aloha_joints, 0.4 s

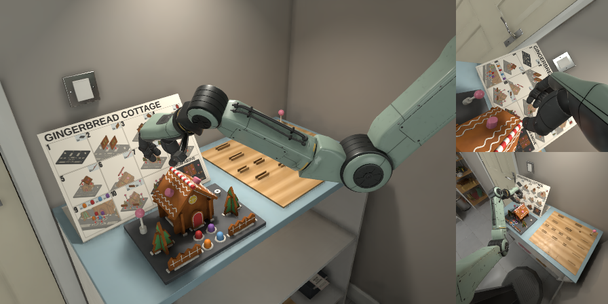R joints -63 30 88 -32 -74 11, 502 569 192, 40 -9 -91, 70 67 24, 33, tips 19 30 149, 31 82 150, 8 82 150, -13 48 79. Torso joints 729. Camera -253 689 631, 80 -32 -50, -39 -92 -4
[-1.094, 0.524, 1.541, -0.558, -1.285, 0.191, 0.29, 0.019, 0.030, 0.149, 0.031, 0.082, 0.150, 0.008, 0.082, 0.150, -0.013, 0.048, 0.079, 0.729]

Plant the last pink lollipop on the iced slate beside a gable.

[-0.938, 0.456, 1.681, -0.459, -1.332, 0.084, 0.29, 0.019, 0.030, 0.149, 0.031, 0.082, 0.150, 0.008, 0.083, 0.150, -0.013, 0.048, 0.079, 0.729]
